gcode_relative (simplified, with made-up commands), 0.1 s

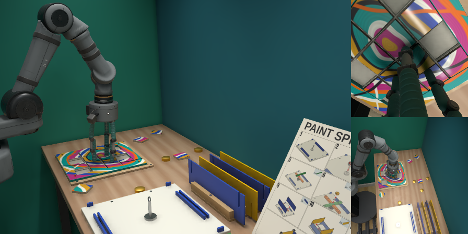R 462 70 30, -9 0 -100, 100 1 -9, 57. Base. Camera 138 -1195 522, 42 87 -27, 89 -45 -5

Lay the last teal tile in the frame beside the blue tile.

G91 G1 X0.0 Y0.0 Z0.0 A0.0 B0.0 C0.0 S67.7
